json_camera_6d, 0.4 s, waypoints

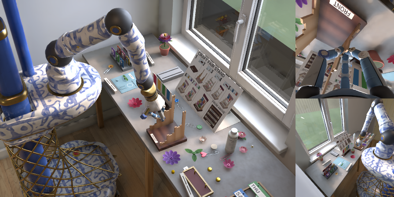R 62 89 1721, 30 65 70, -43 -57 70, 0, tips 0 -10 147, 4 5 145, -5 4 145. Base. Camera 1320, 0 -73 -69
{"arm": {"position": [0.062, 0.089, 1.721], "rotation": [-0.852, 0.512, -0.112, -0.432, -0.566, 0.702], "gripper": 0.000, "thumb": [0.000, -0.010, 0.147], "index": [0.004, 0.005, 0.145], "middle": [-0.005, 0.004, 0.145]}, "base": [0.000, 0.000, 0.000]}

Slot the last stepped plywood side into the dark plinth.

{"arm": {"position": [0.062, 0.091, 1.721], "rotation": [-0.852, 0.512, -0.111, -0.432, -0.566, 0.702], "gripper": 0.004, "thumb": [0.000, 0.006, 0.138], "index": [-0.011, -0.006, 0.133], "middle": [0.010, -0.006, 0.133]}, "base": [0.000, 0.000, 0.000]}
